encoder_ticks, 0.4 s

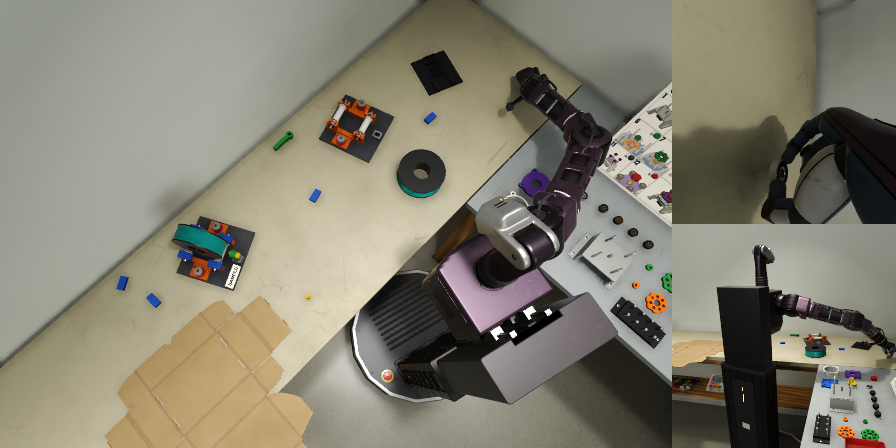R joints 53 68 -77 59 40 -36 30, 484 -612 23, -14 -48 -87, 96 -27 0, 9, tips 14 24 91, 16 53 91, 6 38 53, -9 36 47, -18 35 43. Torso joints 691. Base. Camera 48 325 1305, 26 -14 -96, -50 -87 -1
2646,2822,1166,2717,2499,1642,2385,9,14,24,91,16,53,91,6,38,53,-9,36,47,-18,35,43,691,0,0,2048

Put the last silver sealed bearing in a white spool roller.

2678,2887,1193,2807,2755,1607,2240,0,15,33,87,17,43,86,6,37,53,-9,36,47,-18,34,43,691,0,0,2048
